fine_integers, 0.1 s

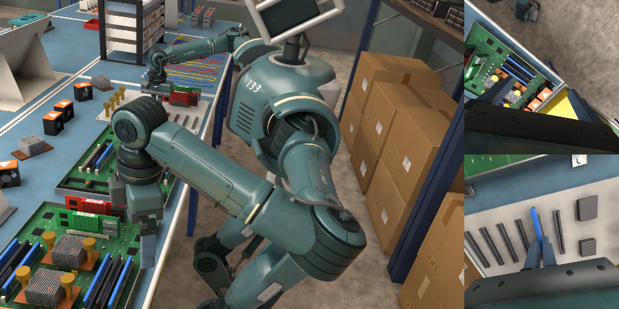R 359 -488 30, 0 0 -100, 98 -21 0, 7. L 351 408 219, 0 0 -100, -26 97 0, 110. Base. Camera 312 913 679, -16 -85 -50, -99 12 12
35942,-48826,3042,-24390,-19756,-17,713,35080,40805,21866,4096,-31125,45,11000,0,0,0

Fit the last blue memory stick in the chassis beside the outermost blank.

35927,-48820,3024,-24380,-19760,-10,0,35083,40794,21848,4096,-31125,43,11000,13,4,3
